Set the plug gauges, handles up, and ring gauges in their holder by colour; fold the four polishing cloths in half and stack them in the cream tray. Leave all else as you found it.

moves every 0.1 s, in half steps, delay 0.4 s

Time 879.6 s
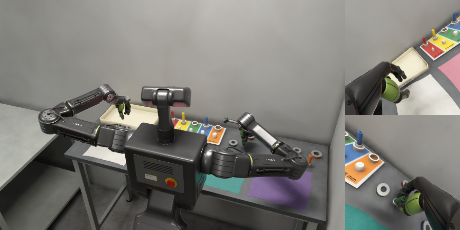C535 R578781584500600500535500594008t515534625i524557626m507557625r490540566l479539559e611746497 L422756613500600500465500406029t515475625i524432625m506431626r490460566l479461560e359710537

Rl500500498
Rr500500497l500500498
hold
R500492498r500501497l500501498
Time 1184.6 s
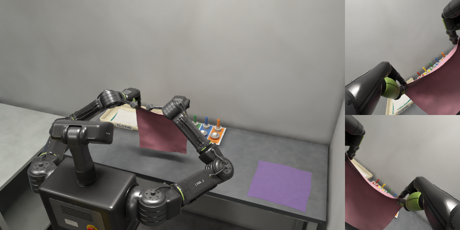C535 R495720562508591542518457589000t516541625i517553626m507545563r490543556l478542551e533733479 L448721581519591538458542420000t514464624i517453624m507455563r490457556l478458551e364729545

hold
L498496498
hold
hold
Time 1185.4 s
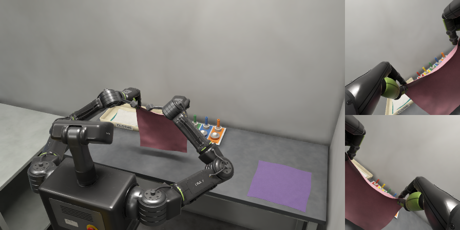C535 R495720562508590542518457589000t516541625i517553626m507545563r490543556l478542551e533733479 L448721581519591537458542420000t514464624i517453624m507455563r490457556l478458551e364729545

B515524500
L488502508 B520532500
B525540500
B529546499
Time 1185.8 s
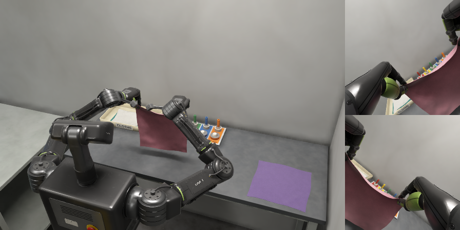C535 R494719563508590542518457588000t516541625i517553626m507545563r490543556l478542551e531733482 L447720582519591538458542420000t514464624i517453624m507455563r490457556l478458551e362729548

B532551499
B534554500
B535556500
B536556499
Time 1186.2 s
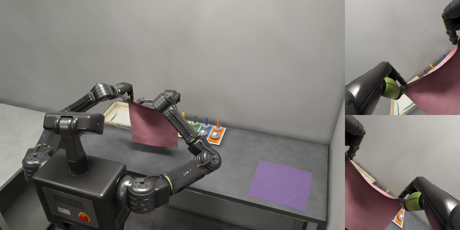C535 R481720580508590542518457589000t516541625i517553626m507545563r490543556l478542551e519733498 L434721599519591537458542420000t514464624i517453624m507455563r490457556l478458551e350729563

B535555499
B533552500
B530548500
B526542500
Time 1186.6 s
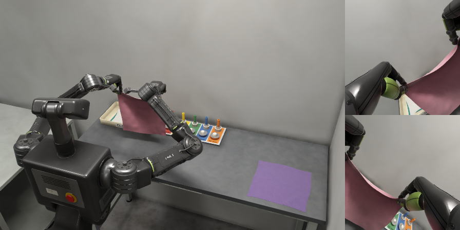C535 R466720600508590542518457589000t516541625i517553626m507545563r490543556l478542551e506733514 L419721619519591537458542420000t514464624i517453624m507455563r490457556l478458551e337729580

B522535500
L503496492502500500500 B517527500
L505496493 B512518499
B506509500
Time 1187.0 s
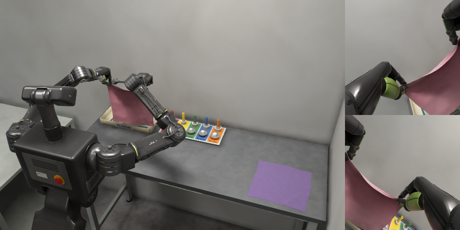C535 R448720623509591542518458589000t516541625i517553626m507545563r490543556l478542551e486733540 L401721642520591537458542420000t514464624i517453624m507455563r490457556l478458551e318729606

hold
hold
hold
hold
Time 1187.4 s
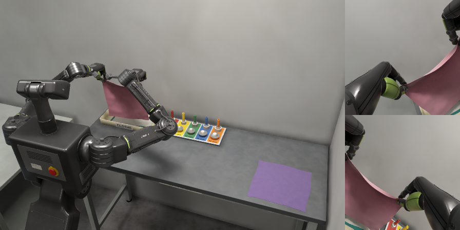C535 R442720631509591542518457589000t516541625i517553626m507545563r490543556l478542551e481733547 L395721650520591537458542420000t514464624i517453624m507455563r490457556l478458551e312729614

hold
hold
hold
hold
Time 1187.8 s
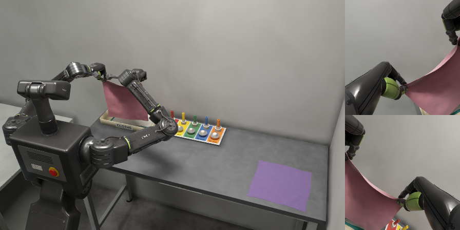C535 R443720630508590542518457588000t516541625i517553626m507545563r490543556l478542551e480733548 L396721649520591538458542420000t514464624i517453624m507455563r490457556l478458551e311729614

hold
hold
hold
hold
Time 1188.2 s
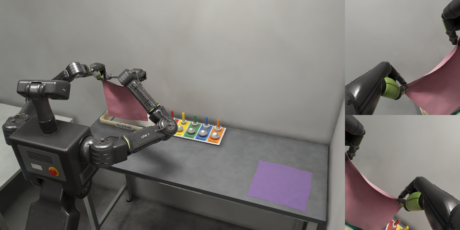C535 R443720631508590542518457589000t516541625i517553626m507545563r490543556l478542551e480733548 L396721650520591537458542420000t514464624i517453624m507455563r490457556l478458551e311729614

hold
hold
hold
hold
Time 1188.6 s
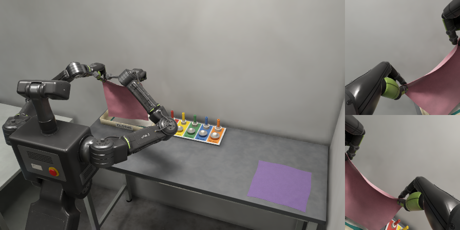C535 R443720631508590542518457589000t516541625i517553626m507545563r490543556l478542551e480733548 L396721650520591537458542420000t514464624i517453624m507455563r490457556l478458551e311729614

hold
hold
hold
hold
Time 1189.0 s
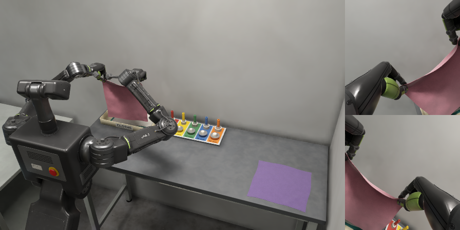C535 R443720631508590542518457589000t516541625i517553626m507545563r490543556l478542551e480733548 L396721650520591537458542420000t514464624i517453624m507455563r490457556l478458551e311729614

R498502500 L498502500
R498508500 L500506502
R498514500 L499512504
R498518500 L499516506
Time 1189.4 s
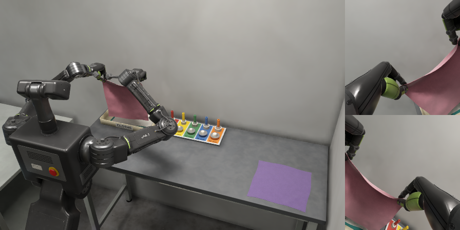C535 R443720631508590542518457589000t516541625i517553626m507545563r490543556l478542551e480733548 L396721650520591537458542420000t514464624i517453624m507455563r490457556l478458551e311729614

R498522502 L499522508
R495526503 L498526510
R495532503 L498528510
R497532504 L499530508
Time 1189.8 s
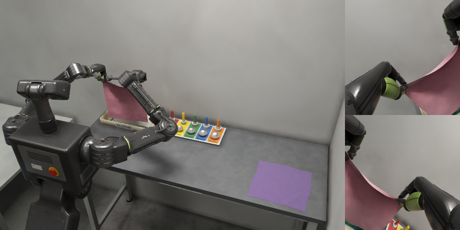C535 R443723631508590542518457589000t516541625i517553626m507545563r490543556l478542551e480735547 L396724651520591537458542420000t514464624i517453624m507455563r490457556l478458551e311731614

R501530504 L501530508
R503526509 L503528509
R505522517 L506522515
R510516524 L509516522
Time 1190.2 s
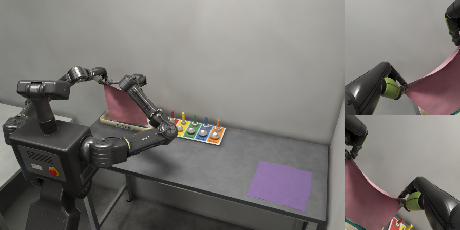C535 R442729632508591542518457589000t516541625i517553626m507545563r490543556l478542551e480738547 L396729653519591537458542420000t514464624i517453624m507455563r490457556l478458551e310734613

R511514528 L510514526
R510514528 L510514526
R508518524 L510516524
R509520522 L508520524
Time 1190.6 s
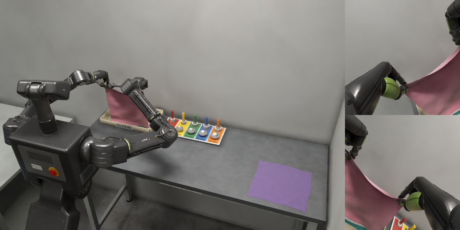C535 R443734635508590542518457589000t516541625i517553626m507545563r490543556l478542551e480741546 L397735656519591537458542420000t514464624i517453624m507455563r490457556l478458551e309738613

R509522522500500500500 L509522522
R509522522 L509522522
R507522521 L507522519
R509524522 L507524519
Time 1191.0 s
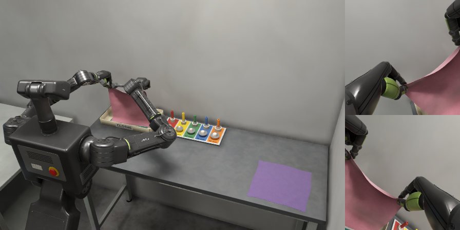C535 R446739642508591541518458589000t516541625i517553626m507545563r490543556l478542551e478743547 L399739662519591537457542420000t514464624i517453624m507455563r490457556l478458551e311739612

R509524522 L509524522e506504499
R509522522 L509524522
R507522521 L507522521
R507524521 L507524519
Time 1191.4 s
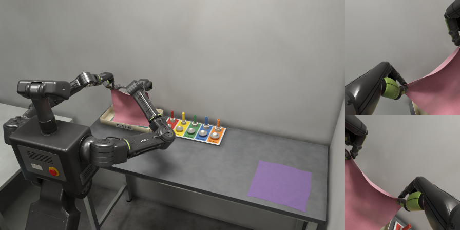C535 R448744647508591541518458589000t516541625i517553626m507545563r490543556l478542551e477745548 L401745667519591537457542420000t514464624i517453624m507455563r490457556l478458551e312741612

R509522522 L509522520
R509522522 L509524522
R509524522e493500507 L509524522
R509524520 L507522519
